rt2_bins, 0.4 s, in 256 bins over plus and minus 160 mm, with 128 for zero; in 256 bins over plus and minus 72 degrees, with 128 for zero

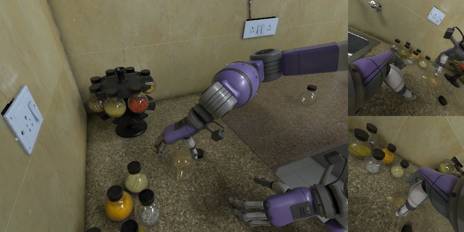R 605 -334 99, -6 -9 -99, 91 -42 -2, 88, tips 15 -5 124, 21 99 125, 4 99 125, -13 99 122. L 487 -158 97, 26 -82 -51, -95 -30 0, 86, tips 15 4 124, 21 -97 126, 4 -98 125, -12 -98 122. Camera 743 65 534, -26 -78 -56, -94 34 -4

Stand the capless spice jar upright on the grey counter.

0 143 149 126 97 140 111 21 128 128 128 128 128 128 128 128 128 128 128 128 128 128 128 128 128 128 25 128 128 128 128 128 128 128 128 128 128 128 128
